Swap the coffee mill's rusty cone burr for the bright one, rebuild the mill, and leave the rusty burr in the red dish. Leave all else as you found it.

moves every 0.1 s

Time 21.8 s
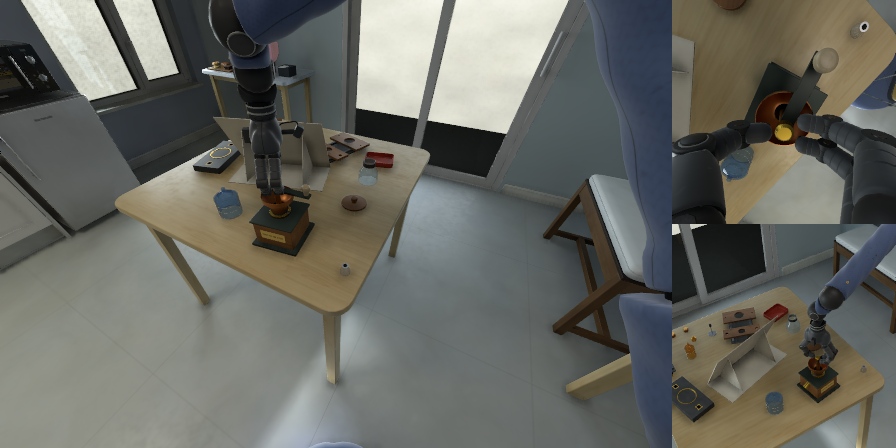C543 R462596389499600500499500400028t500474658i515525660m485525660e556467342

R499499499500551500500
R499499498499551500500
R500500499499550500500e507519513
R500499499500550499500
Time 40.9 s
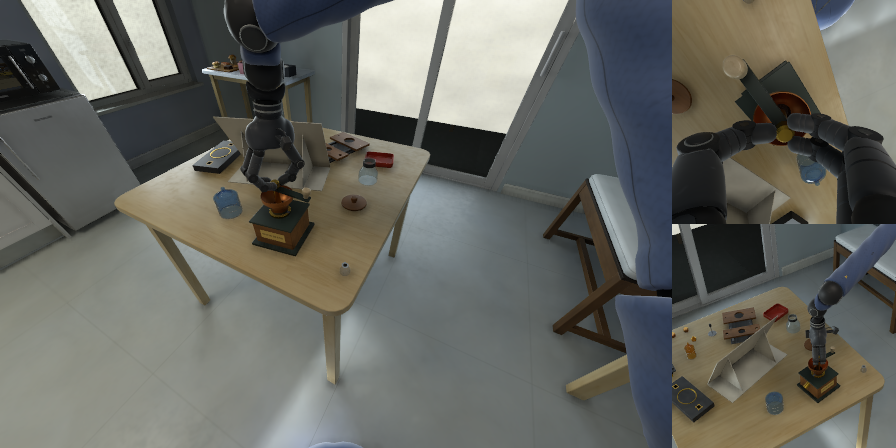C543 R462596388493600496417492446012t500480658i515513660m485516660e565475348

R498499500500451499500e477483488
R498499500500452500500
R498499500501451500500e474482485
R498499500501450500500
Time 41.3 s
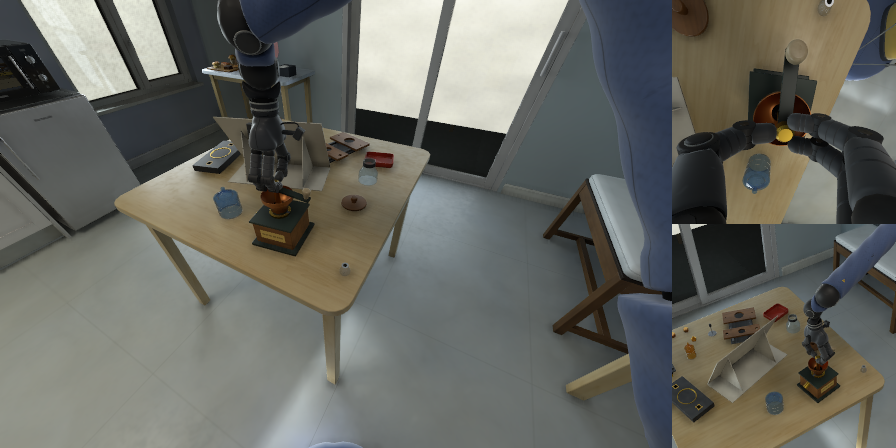C543 R462596389498600492475492404012t500480658i515513660m485516660e555467342

R497499499501449500500m500492495e469481481
R497499499500448500500
R497499498501447500500
R498499498501447500500
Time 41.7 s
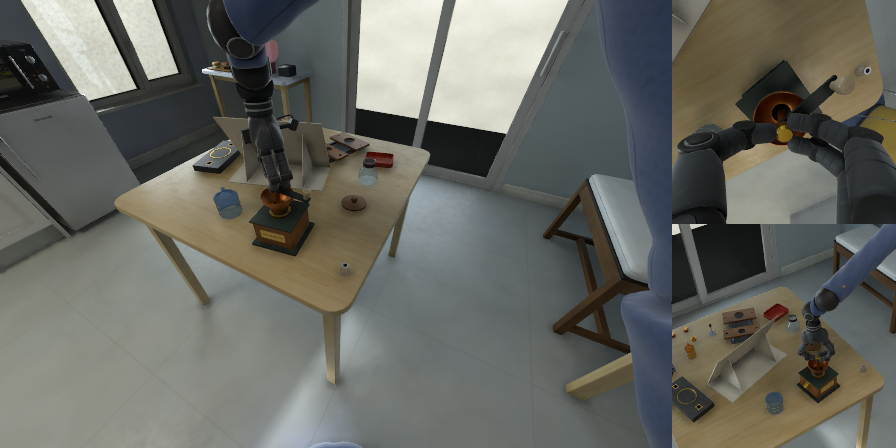C543 R462596389504600493558492419012t500480658i515513660m485516660e543458333

R498499498501446500500e470483476
R498499497500445500500
R498499497500445500500
R498499497501444500500i500495498
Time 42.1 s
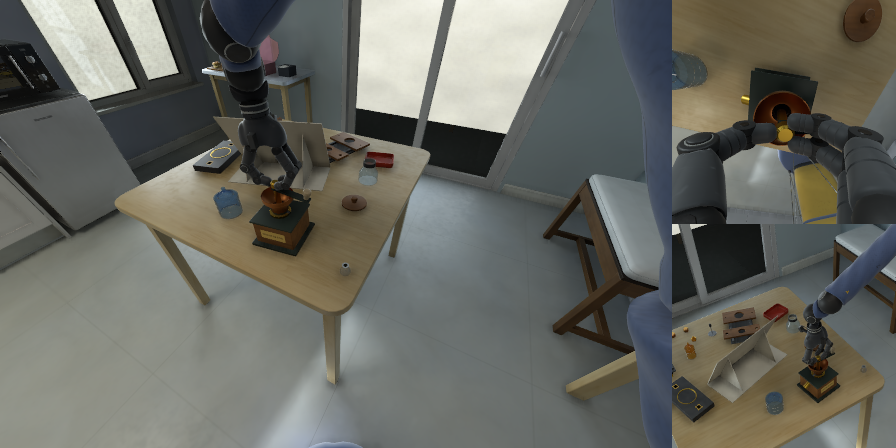C543 R462596389507600498599492487012t500480658i515513660m485516660e532451322

R499499497501444500500e477487475
R499499497500444500500
R500499497500445500500e482490478
R500499497500447501500
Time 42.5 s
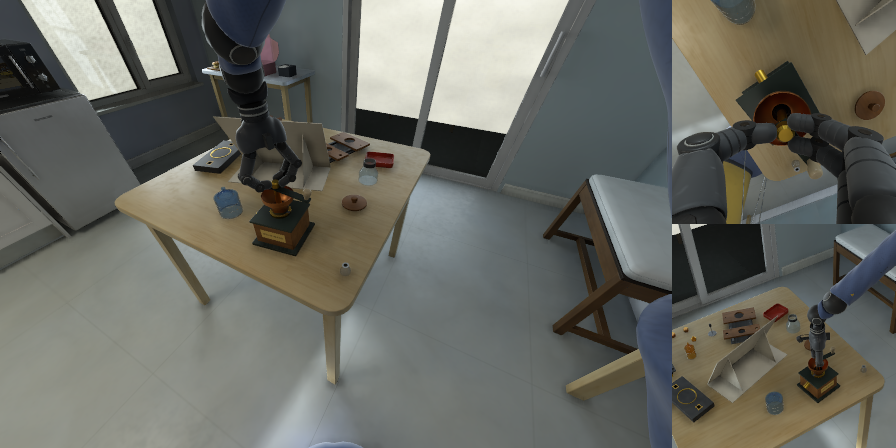C543 R461596389507600504581492558012t500481658i515513660m485516660e523445311

R500499497500450501500e494495489
R500498497500457500500e504497498
R501496498500469500500e512499506
R501496498500481500500e513500508
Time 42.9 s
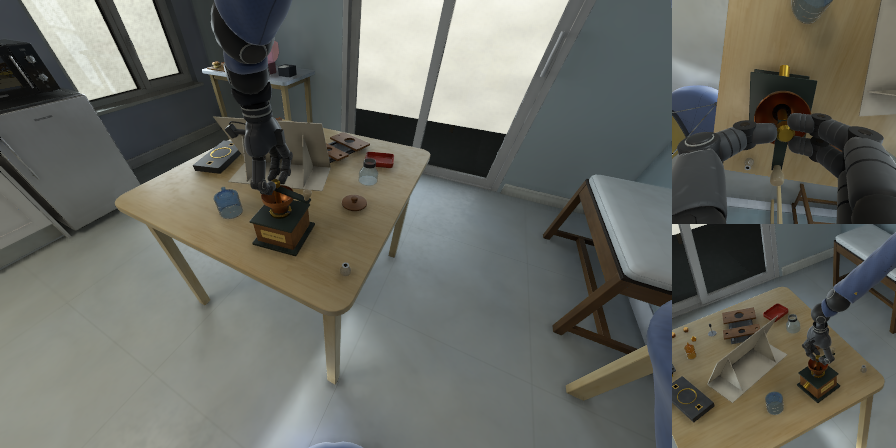C543 R462595389502600507522492597011t500481658i515513660m485516660e523443308

R500497498
hold
hold
R500492498e510501506
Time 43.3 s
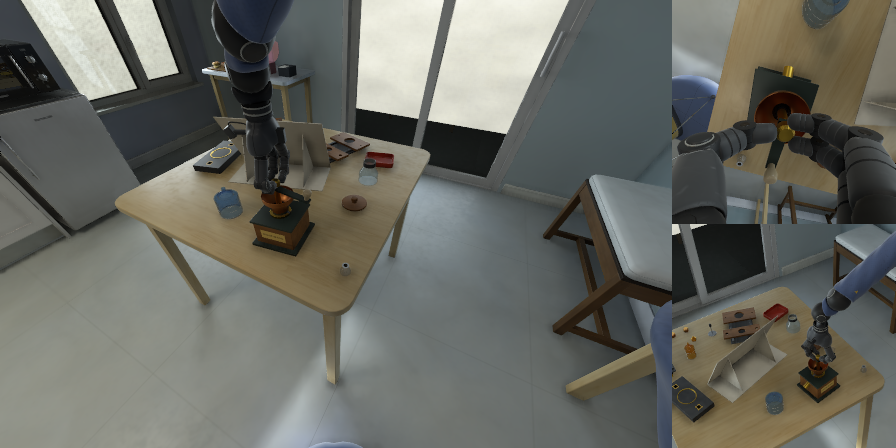C543 R462595388501600507514492599011t500481658i515513660m485516660e525443308

R500485498e519500508
R500479499500503501500e523500509
R500479501500506500500t500504498i500497498m500493495e522502510
R503485506500511500500i500496498m500492495e521507517
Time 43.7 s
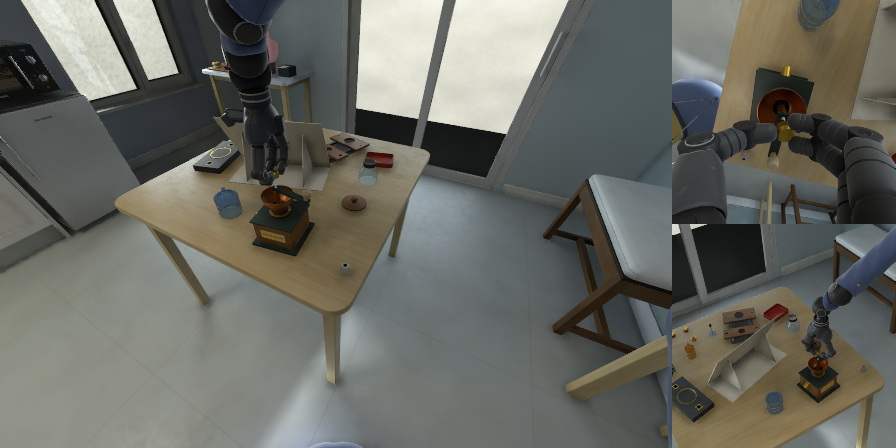C543 R462587389501600507519492598012t500481658i515513660m485516660e533442311

R505494511500515500500t500505498e520512523
R507501515499517500500t500506497i500495498m500491495e519517528
R508504516499518500500e518520530
R509505516500519500500e518521529
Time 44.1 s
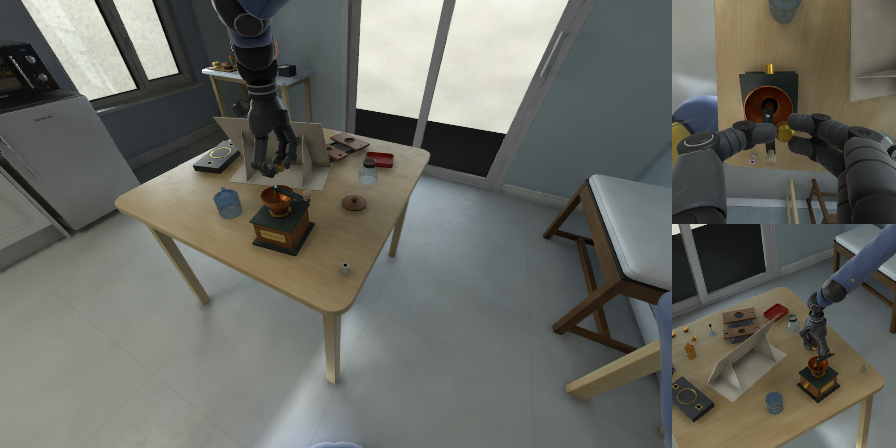C543 R465587395502600506542494590012t500480658i515513660m485516660e543448322

R509504516500518500500e516522528
R509504516500518500500e516523528
R509505517500518500500e514524526
R509505516500518500500e509521521
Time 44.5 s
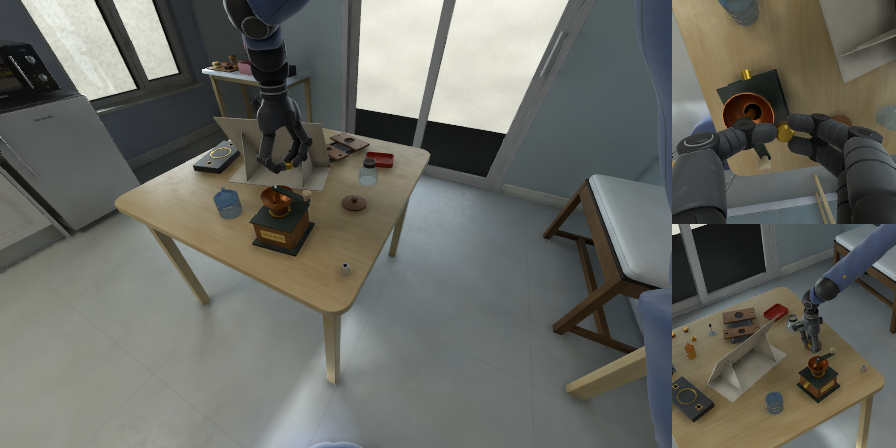C543 R470589402503600505566495575012t500480658i515513660m485516660e551457333

R508505516500518500500
R508506515500518500500
R508508515500518500500
R508512514500518500500
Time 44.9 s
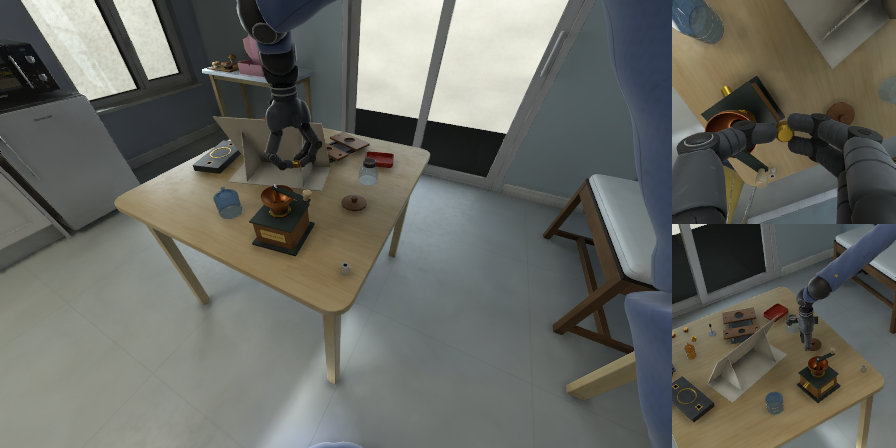C543 R473592408503600503582496557012t500480658i515513660m485516660e553464339

R507516512500518500500
R505523510500518500500
R504527508501518500500
R502535505500518500500
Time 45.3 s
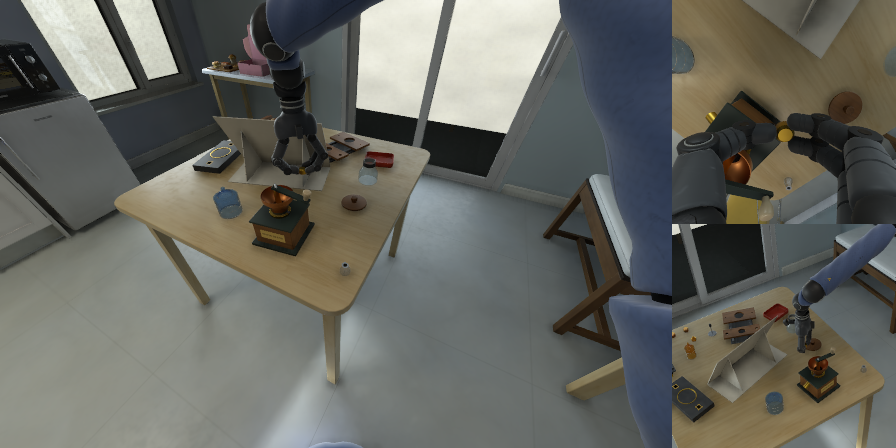C543 R477603414504600502595496529012t500480658i515513660m485516660e555472346

R501541503500518500500
R500547502500518500500
R500548500500517501500
R499545499500515501500e502534520
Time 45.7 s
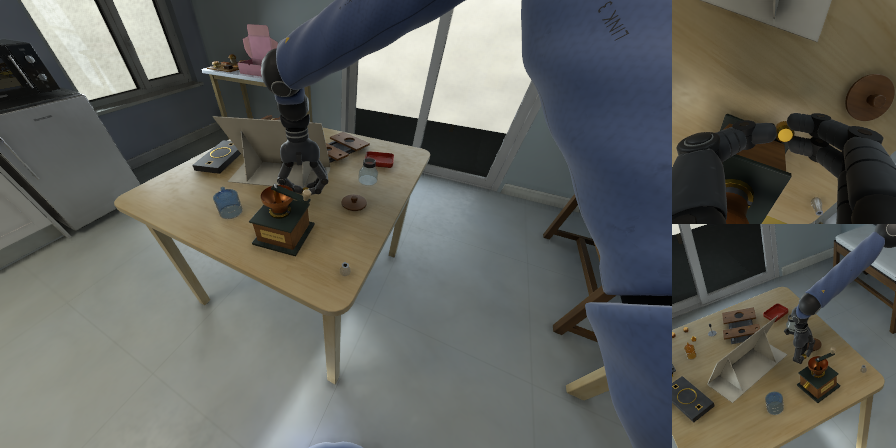C543 R477623415504600500600496503012t500480658i515513660m485516660e557487356

R499539499501513500500
R499532498501508500500
R499524498
R500516499
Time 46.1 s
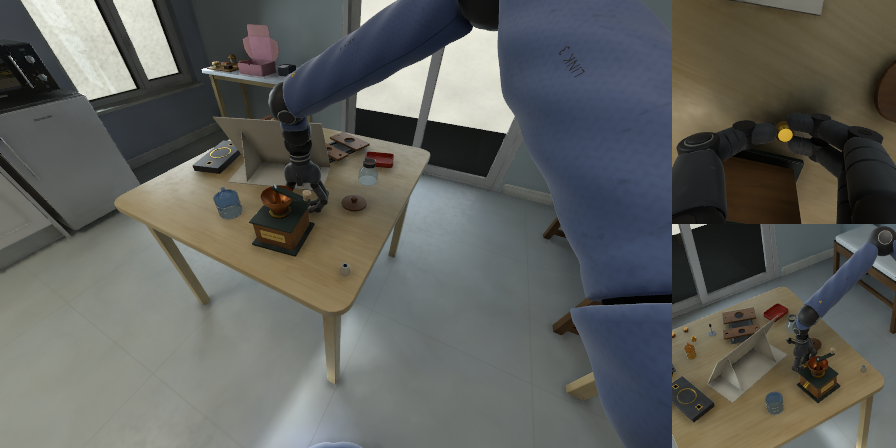C543 R477638415503600499599497490012t500480658i515513660m485516660e556497361

R499511500t500504498i500498499m500493495e502517507
R499505499
hold
Rt500506498i500498500m500492496
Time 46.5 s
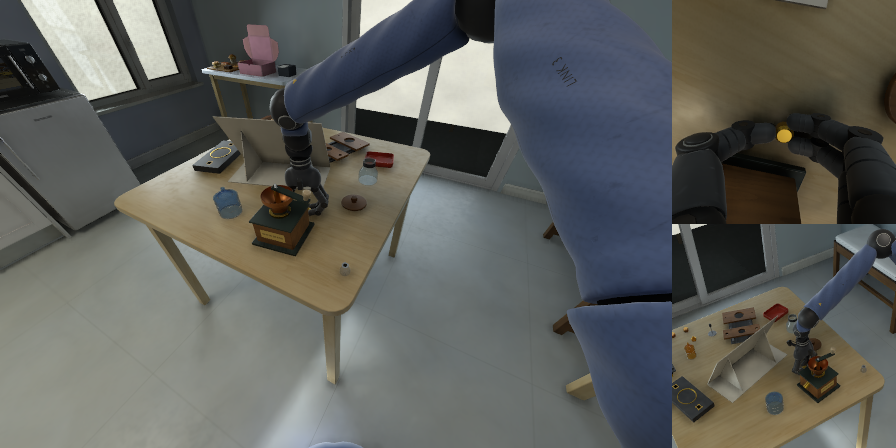C543 R477641415503600500599497490012t500479658i515512659m485516659e557500363

Rt500507497i500497499
Rt500506498m500493497
Rt500502499i500499500m500498499
Rt500499500i500501500m500501500
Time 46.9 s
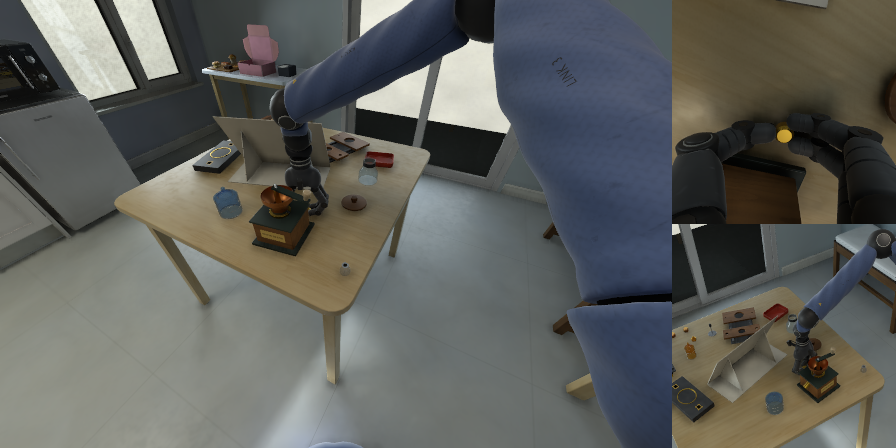C543 R477641415503600500599497490013t500479658i515512660m485516659e557501363

Rt500497500i500502500m500502500
Rt500496500i500504500m500504500
hold
Ri500503500
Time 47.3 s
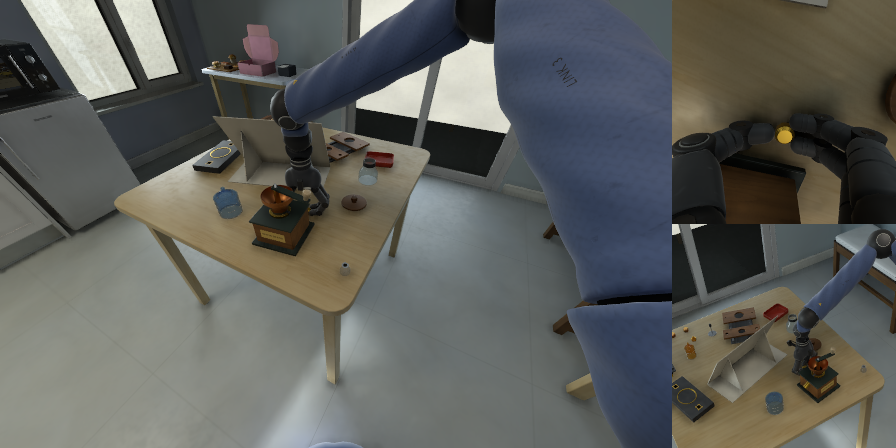C543 R477641415503600500599497490018t500477657i515515659m485519659e557501363

Rt500497501
R499499499t500494502i500505500m500503500
R499494499t500487502i500512500m500509500
R499488499t500486503i500512501m500508501
R499482499t500494501m500507501
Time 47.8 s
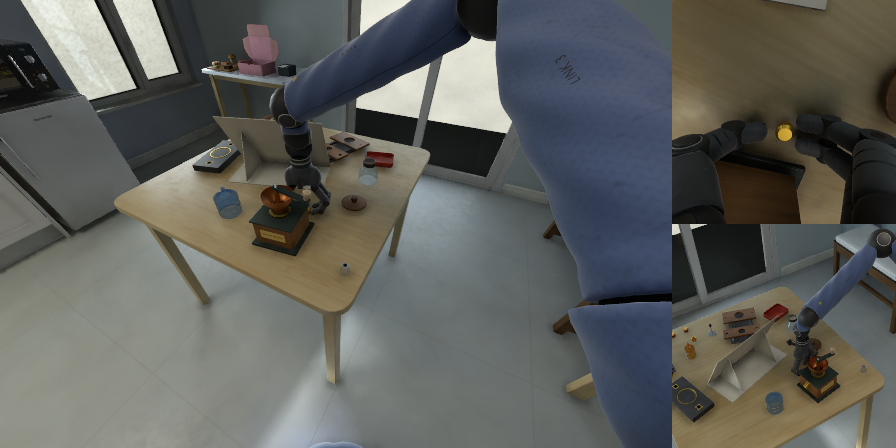C543 R477639415503600500599497490037t500466659i515525660m485526659e558499362

R500479499501500500500t500502500m500503501
R500482499502499501500t500505499
R499488499
R499493499
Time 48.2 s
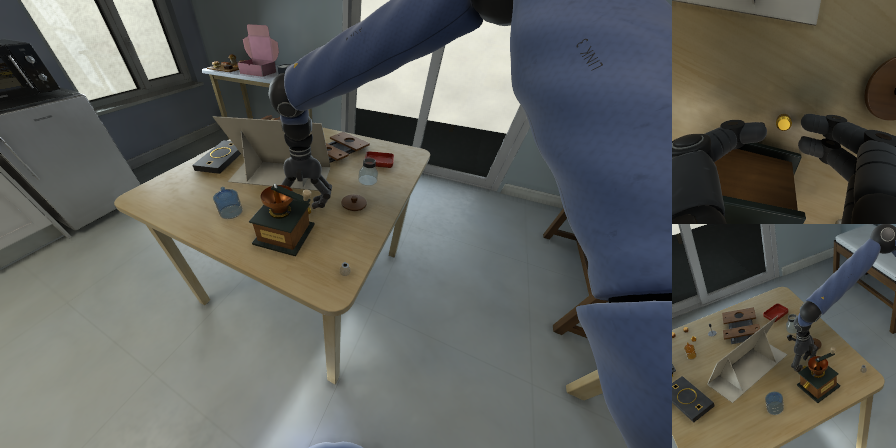C543 R477632415502600502600498491038t500468659i515529660m485529660e560495360

hold
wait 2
Rt500498503i500503503m500503503
Rt500487511i500516512m500516512
Rt500463520i500538519m500538519
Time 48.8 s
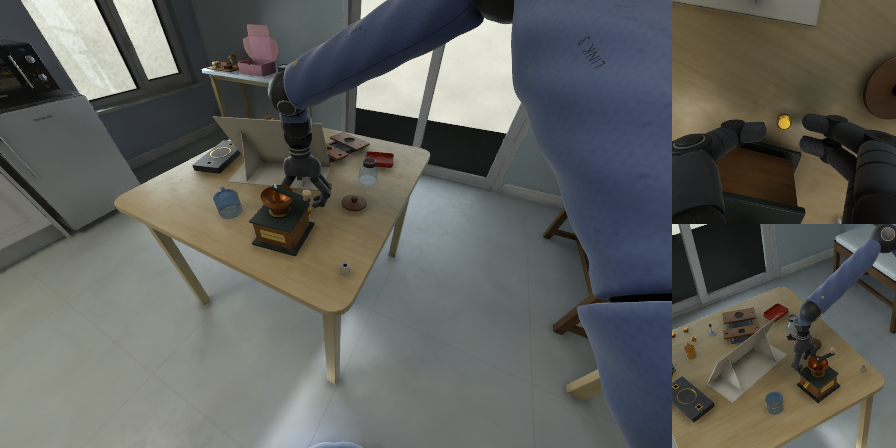C543 R477632415502600502600498491045t500466662i515533664m485533664e560495360

Rt500451516i500547516m500547516
Rt500455507i500541507m500541507
hold
Rt500487498i500514498m500514498
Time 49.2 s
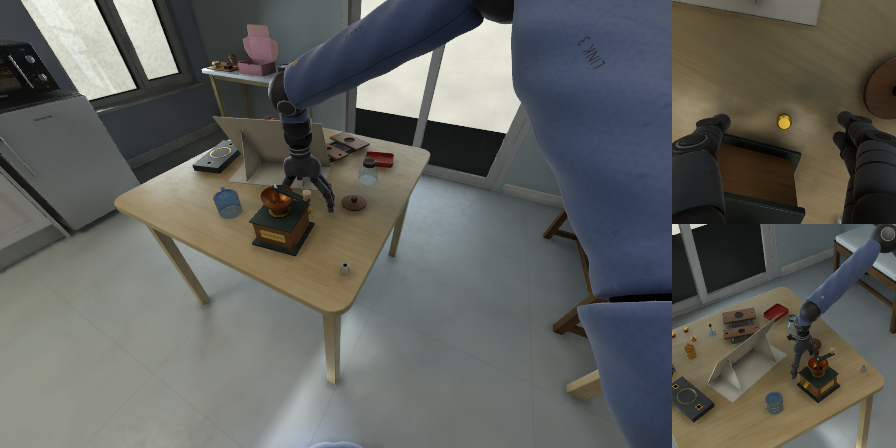C543 R477632415502600502600498491148t500413678i515584680m485583679e560495360

Rt500495498
Rt500498499i500504499
R499494499501499500500
R500485499502498501500
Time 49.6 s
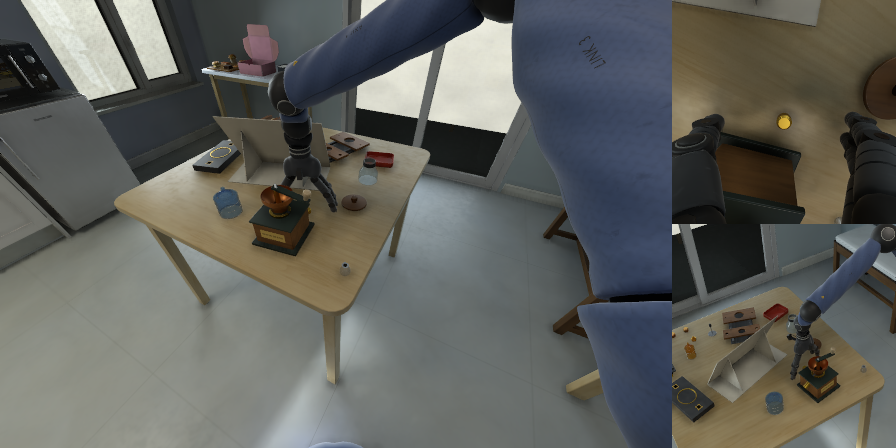C543 R477631415502600502600498492152t500408677i515590678m485591678e560494359

R500476498503497501500
R500471498504497502500
R499469498505497502500
R500469497505496502500
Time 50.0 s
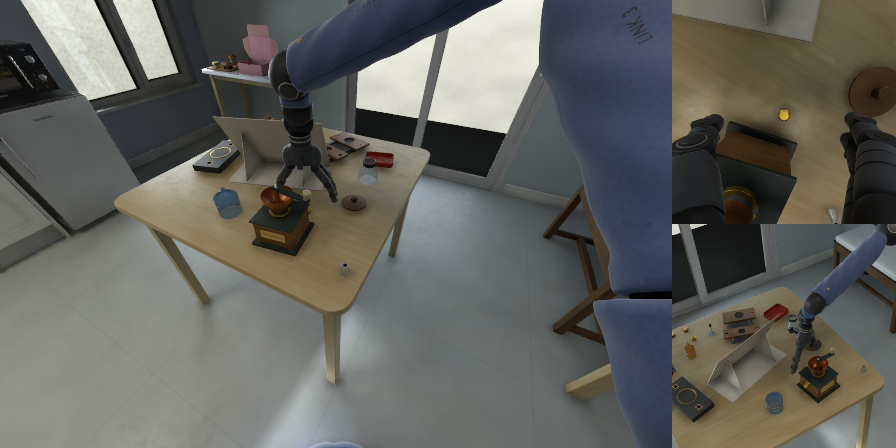C543 R477620415499600508600501496152t500408677i515590678m485591678e565487355

R500468496505496502500
R500469493505496503500e516481487
R501470490506495503500t500509500i500492500m500491500
R502471487507494503500t500512500i500488500m500488500
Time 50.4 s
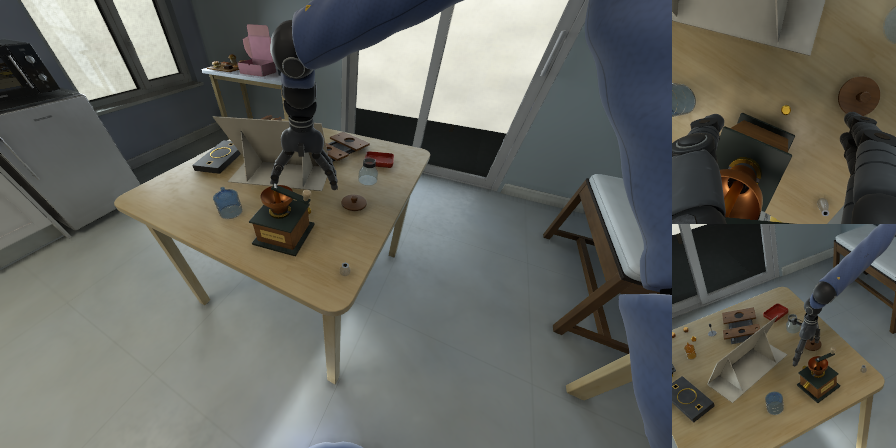C543 R478608413495599515600505502152t500408677i515590678m485591678e572477349

R501474484508494504500t500511500m500489500
R502477483508494504500t500509499i500490499m500489499
R503480482507494504500t500507500i500490500m500489500
R502482480507494504500t500507500i500489500m500489500
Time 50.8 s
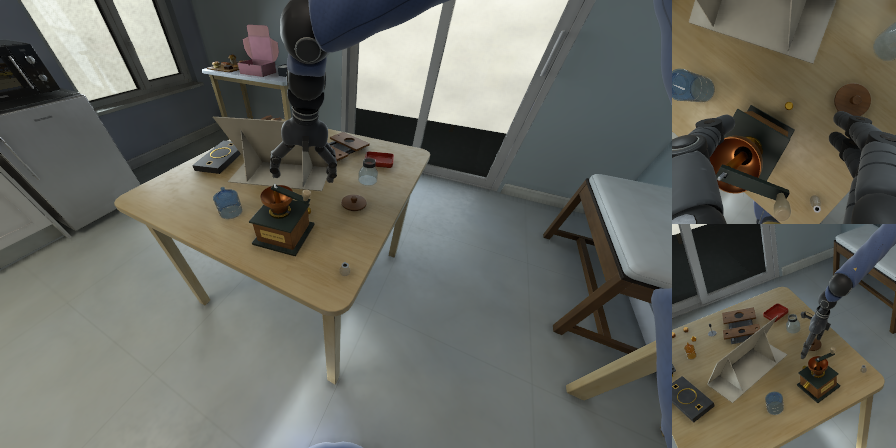C543 R479597406486595527599510513127t500424677i515574678m485573678e583471343

R503484479507494504500t500506500i500489500m500488500
R503485479508494504500t500506500i500489500m500488500e525492487
R503487478508494504500t500507500i500489500m500488500e524493487
R503488477507494504500t500508500i500489500m500488500e524495487
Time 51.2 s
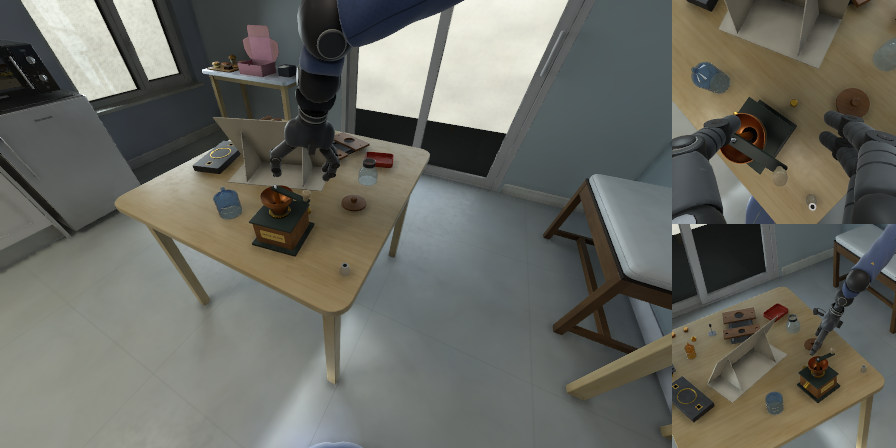C543 R480590398478590537596514524106t500431677i515561678m485559678e594467336

R503489477507494504500t500508500i500489500m500488500e525498488
R503489478507494504500t500509500i500489500m500488500
R503489477507494504500t500509500i500489500m500488500
R503489477508494503500t500509500i500488500m500488500
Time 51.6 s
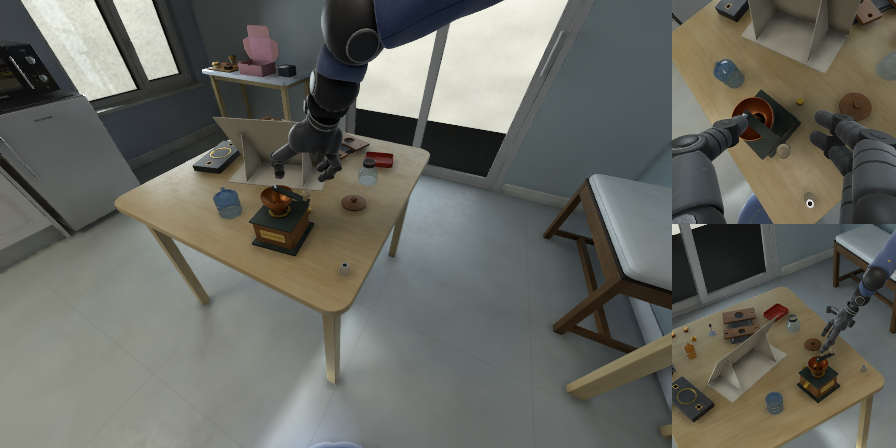C543 R481586388469584544593516534082t500442677i515548678m485545678e604465331

R503491479508494503500t500509500i500488500m500488500
R503496480507494504500t500510500i500489500m500495500
R502502484506495504500t500511500i500494500m500495500e520509498
R501507491504496502500t500512500i500496500m500498500e512509502
